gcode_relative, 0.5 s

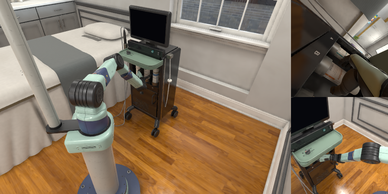R 361 750 631, 70 71 0, -71 70 0, 76, tips 15 2 124, 21 92 126, 4 93 125, -12 93 122, -27 94 107. Camera 217 -652 1449, 8 79 -61, 100 -10 0

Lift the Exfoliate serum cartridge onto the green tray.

G91 G1 X1.0 Y0.9 Z0.0 A0.0 B0.0 C0.0 S66.3
M100 (thumb) 0.0 6.1 0.0
M100 (index) 0.0 -4.0 -0.1
M100 (middle) 0.0 -4.6 0.0
M100 (ring) 0.0 -5.2 -0.1
M100 (little) -0.1 -4.1 0.8
